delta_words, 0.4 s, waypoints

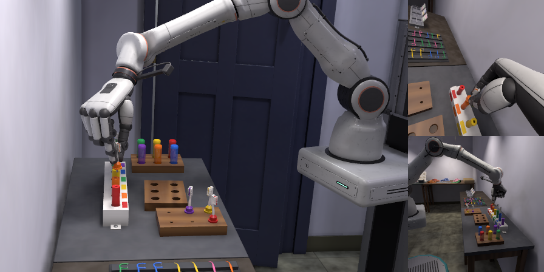R -195 438 1298, 11 98 -14, -56 -6 -83, 0, tips 21 53 176, 23 75 178, 9 64 89, -14 61 79, -31 59 72. Base. Camera 588, 2 28 96, 100 -6 0

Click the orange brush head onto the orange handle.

R left 2 down 13 near 1 tipaway 0t501509497i502491497m500500501r500500500l501500500 B500500500
